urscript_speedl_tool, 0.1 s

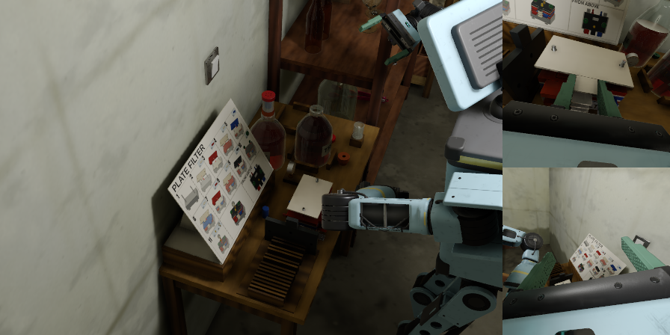R 349 966 1454, -81 7 -59, -56 -43 71, 110. L 250 1432 1281, -87 35 34, 37 4 93, 35. Base. Camera 1544, 0 71 71, 100 0 0

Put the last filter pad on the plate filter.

speedl(in_tool([0.000, 0.000, 0.000, 0.00, 0.00, 0.00]), a=5) # right
rq_move(0) # right
speedl(in_tool([-0.056, 0.006, 0.017, 0.00, 0.00, 0.00]), a=5) # left
rq_move(185) # left
set_base([0.000, 0.000, 0.00])
